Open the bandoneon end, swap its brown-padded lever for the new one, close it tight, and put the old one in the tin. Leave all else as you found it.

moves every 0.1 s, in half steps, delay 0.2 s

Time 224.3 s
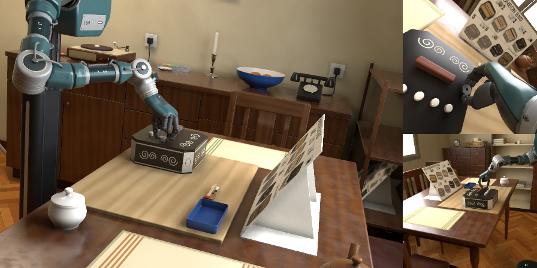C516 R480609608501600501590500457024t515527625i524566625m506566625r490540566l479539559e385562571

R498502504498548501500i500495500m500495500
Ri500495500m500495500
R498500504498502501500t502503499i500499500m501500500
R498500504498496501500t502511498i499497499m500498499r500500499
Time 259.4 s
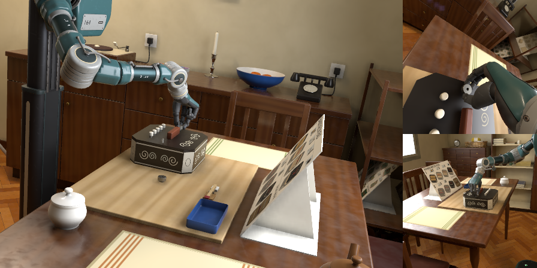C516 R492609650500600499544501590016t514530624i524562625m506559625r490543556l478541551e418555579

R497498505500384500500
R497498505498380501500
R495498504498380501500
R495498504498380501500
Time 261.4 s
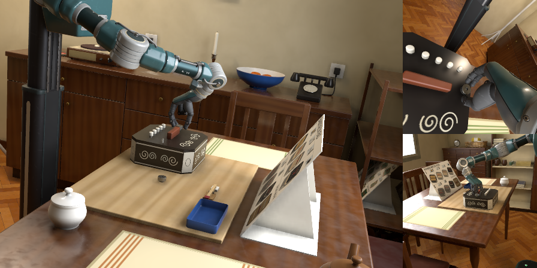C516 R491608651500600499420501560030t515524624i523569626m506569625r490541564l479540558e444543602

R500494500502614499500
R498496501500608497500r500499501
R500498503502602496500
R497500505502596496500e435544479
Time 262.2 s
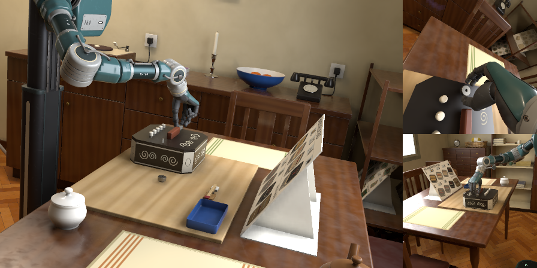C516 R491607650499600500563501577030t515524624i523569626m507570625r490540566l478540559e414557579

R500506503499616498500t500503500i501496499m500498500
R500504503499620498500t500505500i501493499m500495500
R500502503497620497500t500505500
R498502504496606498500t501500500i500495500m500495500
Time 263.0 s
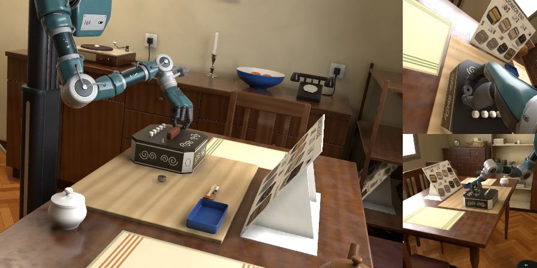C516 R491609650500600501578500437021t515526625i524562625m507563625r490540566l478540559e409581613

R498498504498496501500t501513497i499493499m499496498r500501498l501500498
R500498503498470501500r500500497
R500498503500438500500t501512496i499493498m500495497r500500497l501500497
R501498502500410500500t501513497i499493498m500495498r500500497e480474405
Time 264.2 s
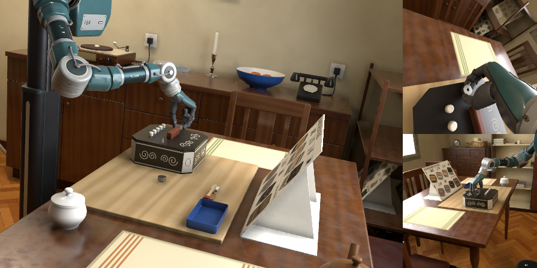C516 R491609650500600499578501563017t515529624i524561625m506560624r490540559l479541553e410563581

R500498506501398502500t501518495i498490497r499501499l500501499
R500498506500392500500
R500498506500386500500
R498498504500382503500m499494498r500502499e589462577
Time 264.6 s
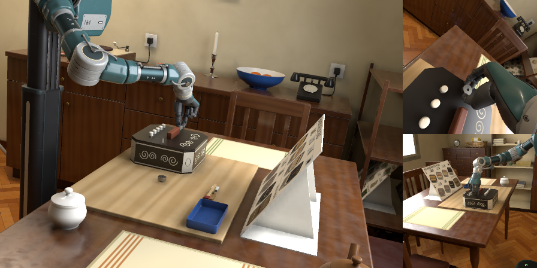C516 R491609651500600499517501599017t516529624i524561625m506560624r490541557l478541552e422553582

R498498504500380503500
R498498504498378501500
R498498504498378501500
R498498504497378500500t499515496m500495498e554464588
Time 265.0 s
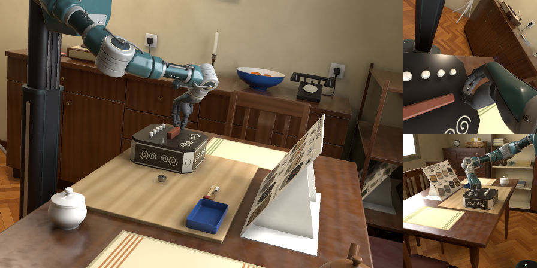C516 R491609651501600500437500577017t516529624i524562626m506560625r490543556l478542551e439546597

R498498504497390500500t499507498i499495499m500498499
R498498504497408503500t500499500i500500499m500500499
R498498504497440503500i500501500m500501500
R498498504497474500500t500498500i500501500m500502500
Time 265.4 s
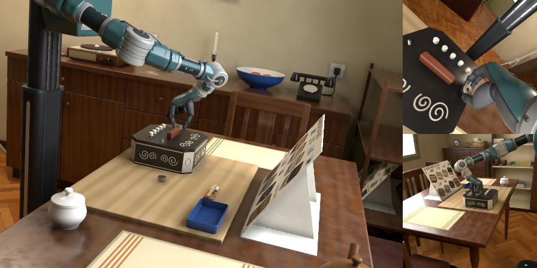C516 R491609651501600501400501502017t516529624i524562626m506560625r490543556l478542551e449540613

Rt500498500i500501500m500502500
Rt500496500i500503500m500504500
Rt499497500i500505499m500506500r500498503l501498502
Rm500506500r500497504l500499503
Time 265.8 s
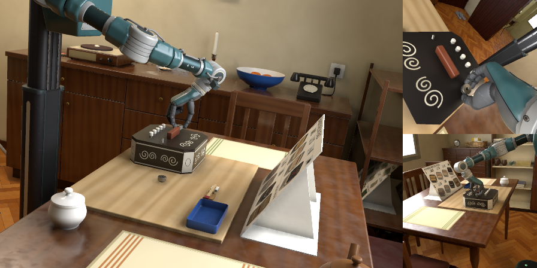C516 R491609651501600500403501476022t516527624i524565626m506562625r490543556l478542551e451539616

Ri500502500r500499505l501498506
R496500501r500499503l500499504
Rr500500502
Rr500500502l500500502
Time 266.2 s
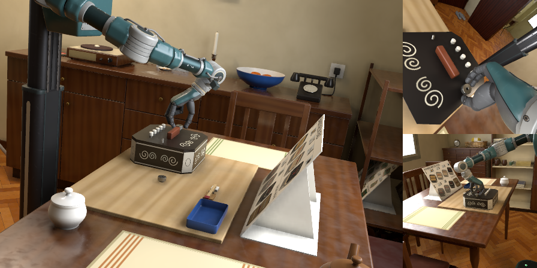C516 R491609651501600500403500476030t515524624i524570625m506569625r490541560l478540554e451539616

Rr500500502
Rr500500502
R497498500500510500500r500500502l500500502
R498498501500538500500r500500502
R498500501500570500500r500500502e489510475
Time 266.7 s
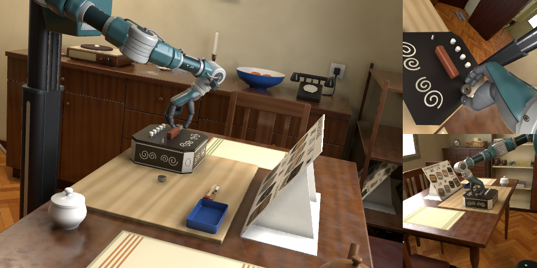C516 R490609651500600500403500476030t515524624i524570626m506569625r490541563l478540558e451539616

R498498501502598499500l501500500
R500496500502614499500
R500494500502620499500e450528416
R498494501502620499500
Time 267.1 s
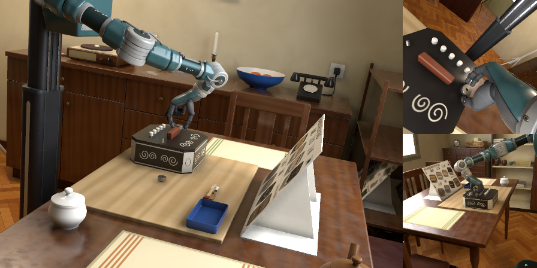C516 R491609651501600500403501522030t515524624i524570626m506569625r490540566l478539560e448541610

R498494501502620499500
R498494501502620499500e421528415
R500494500502616499500
R498496501500612497500
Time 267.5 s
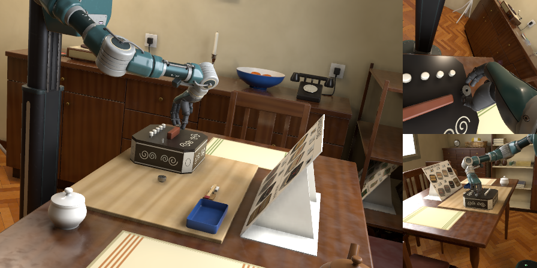C516 R491608651500600499456501590030t515524624i524570626m506569625r490541566l479539559e435548592

R498500504500608497500e425538464
R498500507503604497500e418576502
R498502504502602496500e423588526
R500502500499602498500
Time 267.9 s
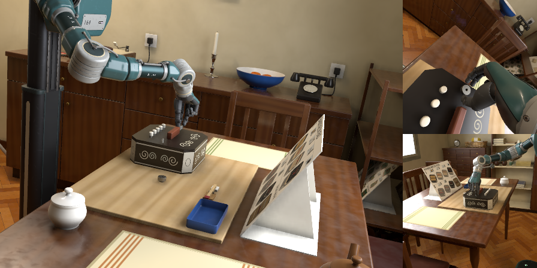C516 R491607650499600499537501593030t515524624i524570626m506569625r490541566l479539559e419553579

R500502500499604498500
R500504503497612497500
R498504504497618497500t500504500i500494500m501497501
R498502504497622497500t500505500m501496501
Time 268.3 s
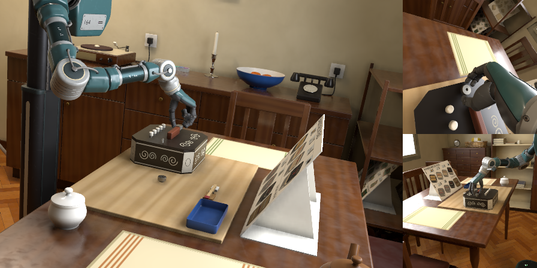C516 R491608650499600500591501542030t515524624i524570626m506569625r490541566l479539559e407569586

R498502504497616497500i500494499m500496500
R497502503497600497500t500504500i500494500m500494500
R497500503497574500500t500504500i500499500m500494500
R498500501497538500500t500499500m500495500
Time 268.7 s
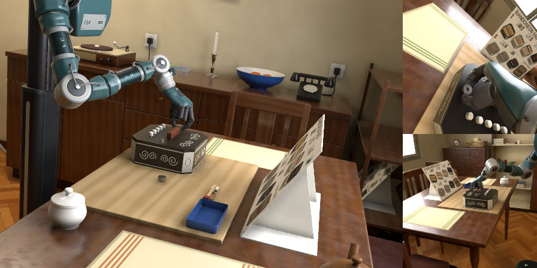C516 R491609650500600501591500458022t515528624i524564626m507566626r490541566l479539559e405582608

Rt501503499i499496499m500499499
Rt502510497i499492498m500496497r500500498l500500499
R497498503498488501500t502515496i499491498m499495497r500500497l500500497
R498498504498458501500e493492451
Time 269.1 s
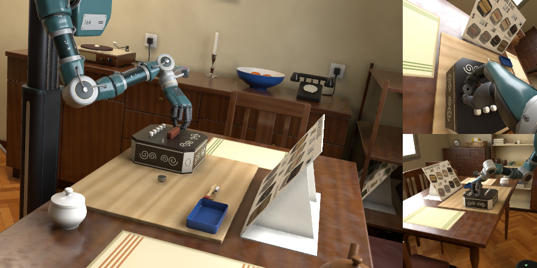C516 R491609650501600500572500430020t514527625i524563626m507562626r490541566l479539559e407584619

R500498503500426500500t502514496r500500497
R500498503500400500500i498491497m500495498r500500497l501501498
R501500504501386502500t502515496i498490497m500495498l501501498
R501500504501380502500t502517495i498489496m500494497r500500497l501501498e504438390
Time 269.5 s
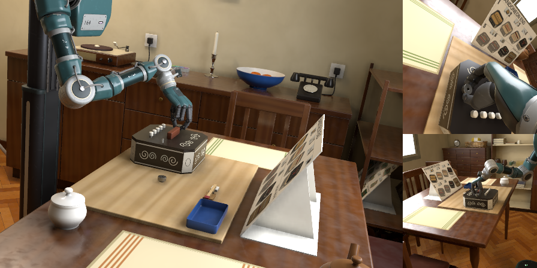C516 R491609650500600499589500454017t514530624i524562626m506561625r490540563l479540557e405582610

R500498506501382502500t503518494m500493497l500500498
R500498506501390502500i498489496r500501497l500500498
R500498506503396500500l500500498
R498498504503400500500
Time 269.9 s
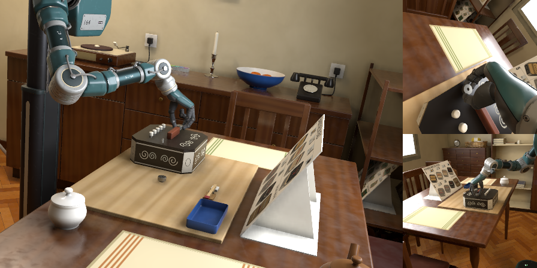C516 R491609650500600499593501537017t514530624i524562626m506561624r490540559l479541554e406570588

R498498504501400502500m500494498r499501498l500501498e552460500
R497498505501396502500
R497498505501390502500
R497500505500386500500
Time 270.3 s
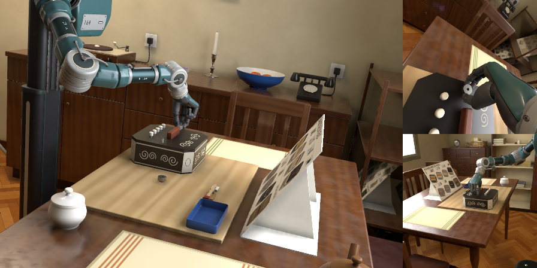C516 R491609650500600499542501591017t515530624i524562626m506560624r490541557l479541552e416559582

R495498507498382501500
R495498507498380501500
R495498504500380503500
R495498504498378501500e569456588
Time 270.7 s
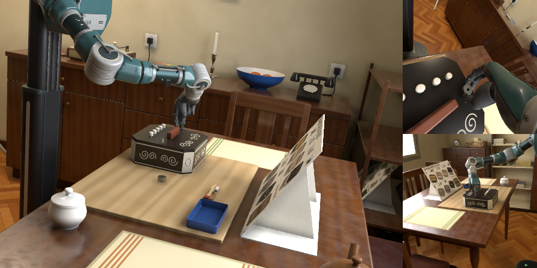C516 R491609651501600500461501592017t515529624i524562625m506560624r490542556l478542551e432552593

R495498504498378501500e563444580
R494498502498386501500t500511497i499494498m500498499r500501500
R496498501497404500500t499501500i500499500m500501500r500501500
R497498503497432500500t499499500i500501500r500499500
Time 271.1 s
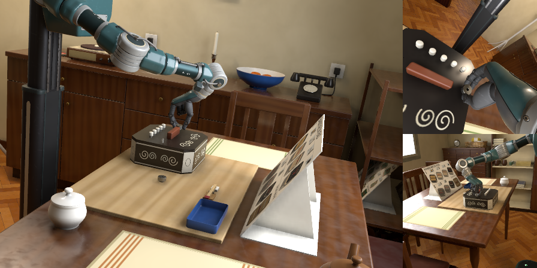C516 R491609651501600501404500527017t516529624i524562625m506559624r490542556l478542551e447543609

R497498503498466501500t499499500i500501500m500502500r500499500
Rt500498500i500502500m500503500
R500500500499498498500t500498500i500502500m500503500
R498500501499514498500t500496500i500505500m500507501r500500503l500499501
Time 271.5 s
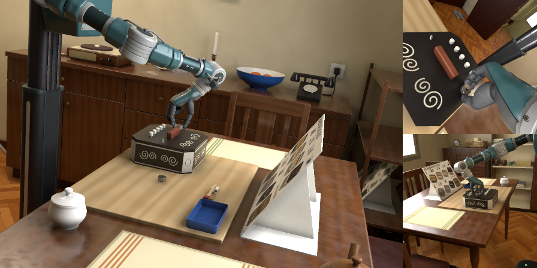C516 R490609651500600500403500477020t516527624i524564626m506560624r490541556l478542551e450539616

R498500501499544498500t499497500r500499503l500498505
R500500500500578497500t499499500r500499507l500499504e489510468
R499498498502602499500m500502500l500499503e482502442
R500494500502614499500t500501500r500499504l501499504
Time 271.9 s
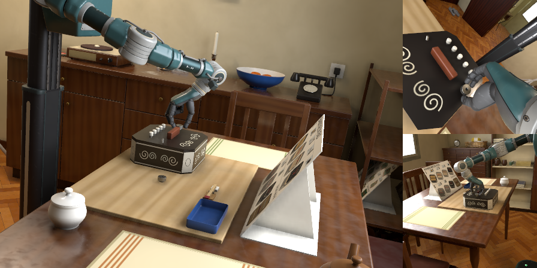C516 R490609651500600500401500490029t516523624i524568626m506567625r490541558l478540552e450540615

R500494500502620499500r500500502l501499504e449520409
R498494501502622499500r500500502
R498492501502622499500r500500502
R498494501502618499500l500500501
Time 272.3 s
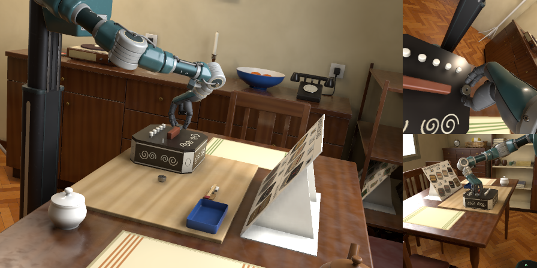C516 R491608651500600499424501565030t515524624i524569626m506569625r490540564l479539558e443543600

R498496501502612499500r500500501
R500496503500606497500
R500498503502602496500e429538466
R498500504502598496500e424572496
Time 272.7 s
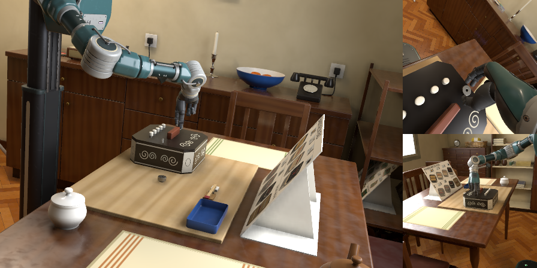C516 R491607650499600499500501600030t515524624i524569626m506569625r490540566l479539559e427548582

R497502503500596497500e431576514
R498502501500596497500
R500502503500600497500
R501504504499608498500
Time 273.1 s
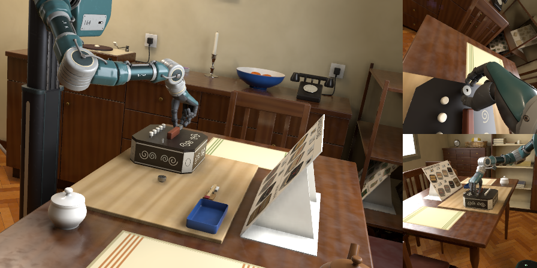C516 R491607650499600500567501574030t515524624i524569626m506569625r490540566l478539560e412559580

R500504503497616497500t500504500i500495500m500497500
R500502503497620497500t500505500i500494500m500495500
R497502503497618497500t500505500i500494500m500495500
R497500503497604497500t500505500i500493500m500495500e520534604
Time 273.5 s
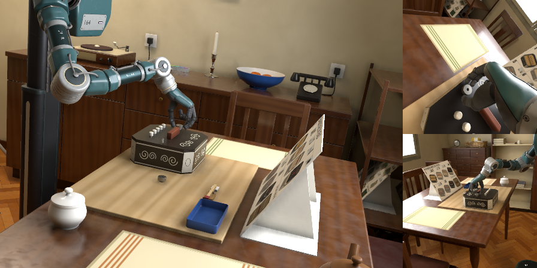C516 R491608650499600501600501505028t515525624i524568626m506568625r490540566l478539560e406573592

R498500501497580500500t500499500i500498500m500495500
R498500501497546500500t501504499i499496499m500498499
Rt501512496i498494497m500496497r500501498l501501498
Rt502519494i498491497m500494497r500500497
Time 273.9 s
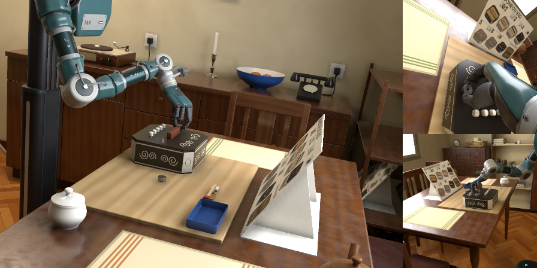C516 R491609650500600501577500436020t515528625i525562626m506563626r490540566l478539560e409581613

Rt502516495i498492497l501500497
R497498500500492500500t502517495i498490497m500493497r500500497l500500497
R498498501500464500500r500500497
R498498501498432501500r500500497l500500498
